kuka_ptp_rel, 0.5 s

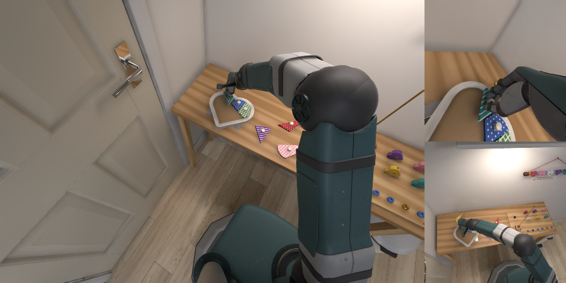R joints -47 40 93 10 12, 487 486 54, -9 9 -99, 80 60 -2, 7, tips 15 35 125, 24 55 126, 7 58 126. Torso joints 487. Camera -9 211 689, 37 28 -89, 59 -80 0

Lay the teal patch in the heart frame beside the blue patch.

PTP_REL {A1 -0.19, A2 1.24, A3 0.83, A4 -2.86, A5 0.42}
GRIP(0.0)
